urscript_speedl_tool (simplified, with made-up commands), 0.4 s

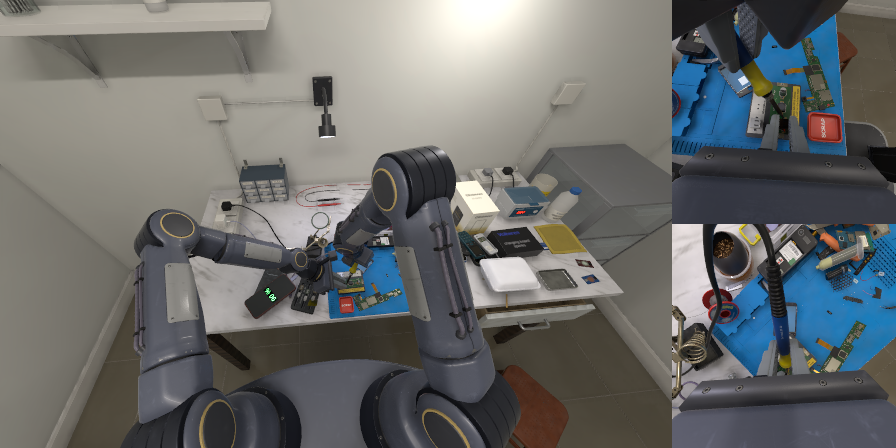R 72 727 454, 19 94 29, 83 1 -56, 16. L 21 791 398, 65 76 7, 11 0 -99, 13. Base. Head -6 50. Camera 827, 0 77 64, 100 0 0

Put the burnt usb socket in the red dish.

right: speedl(in_tool([0.014, 0.000, -0.007, 0.00, 0.00, 0.00]), a=5)
right: rq_move(255)
left: speedl(in_tool([0.002, 0.001, -0.003, 0.00, 0.00, 0.00]), a=5)
left: rq_move(235)
set_base([0.000, 0.000, 0.000])
set_head([0.00, 0.00])
